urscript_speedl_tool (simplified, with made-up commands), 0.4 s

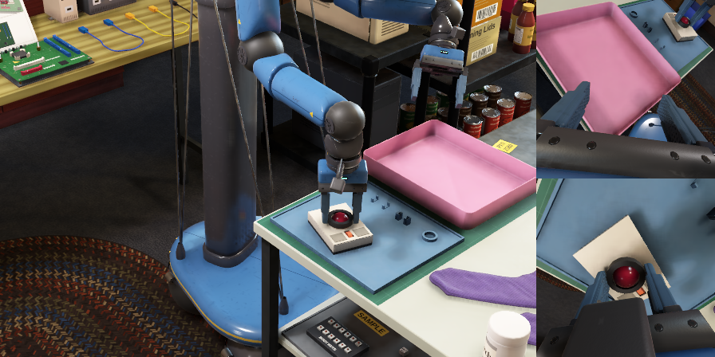R 151 1040 1458, 1 100 1, 100 -1 -1, 52. L 398 960 1820, -17 62 -76, -99 -13 11, 94. Base. Camera 1093, 0 55 84, 100 0 0

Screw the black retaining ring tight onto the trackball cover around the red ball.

right: speedl(in_tool([0.001, 0.000, 0.006, 0.00, 0.00, 1.44]), a=5)
right: rq_move(141)
left: speedl(in_tool([0.000, 0.000, 0.000, 0.00, 0.00, 0.00]), a=5)
left: rq_move(0)
set_base([0.000, 0.000, 0.000])
